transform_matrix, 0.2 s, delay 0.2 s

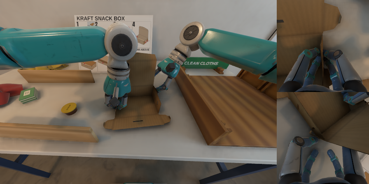R 477 -67 829, -14 52 -84, 94 34 6, 35, tips 0 -24 123, 25 0 123, 0 25 123, -25 0 123. L 389 82 812, -2 20 -98, -76 63 14, 0, tips 0 6 122, 6 0 121, 0 -6 121, -6 0 123. Base. Head 0 40. Camera 161 0 1068, 77 0 -64, 0 -100 0
right matrix: -0.314 0.940 -0.136 0.477 0.784 0.337 0.521 -0.067 0.535 0.057 -0.843 0.829; gripper: 0.035; thumb: 0.000 -0.024 0.123; index: 0.025 0.000 0.123; middle: 0.000 0.025 0.123; ring: -0.025 0.000 0.123
left matrix: -0.647 -0.762 -0.023 0.389 -0.750 0.631 0.197 0.082 -0.136 0.145 -0.980 0.812; gripper: 0.000; thumb: 0.000 0.006 0.122; index: 0.006 0.000 0.121; middle: 0.000 -0.006 0.121; ring: -0.006 0.000 0.123
base: 0.000 0.000 0.000
head: -0.001 0.700

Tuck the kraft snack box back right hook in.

right matrix: -0.128 0.983 -0.135 0.469 0.832 0.180 0.524 -0.065 0.539 -0.045 -0.841 0.828; gripper: 0.036; thumb: 0.000 -0.025 0.124; ring: -0.024 0.000 0.123
left matrix: -0.648 -0.761 -0.022 0.388 -0.748 0.632 0.201 0.083 -0.139 0.147 -0.979 0.806; thumb: -0.001 -0.016 0.104; index: -0.017 0.005 0.104; middle: -0.004 0.016 0.104; ring: 0.021 0.005 0.102
